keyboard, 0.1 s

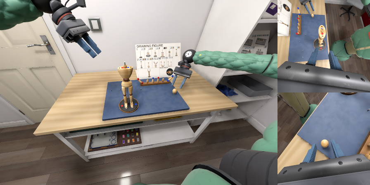R 270 403 552, -34 82 -46, -81 0 59, 48. L -182 133 416, 58 81 -6, -10 0 -99, 34. Camera 486, 0 65 76, 100 0 0

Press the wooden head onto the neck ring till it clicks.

R> a2 f10 s2
